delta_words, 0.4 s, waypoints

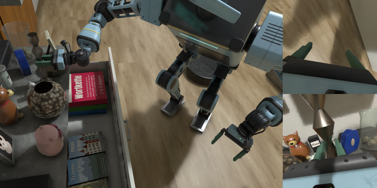R -446 714 887, -98 2 -19, -19 1 98, 31. L 454 898 549, -39 91 -15, -80 -25 54, 110. Camera 1214, 6 71 70, 100 -8 0

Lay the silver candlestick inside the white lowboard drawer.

R right 24 up 30 near 9 tipnear 2 cw 3 tipright 4 close 31
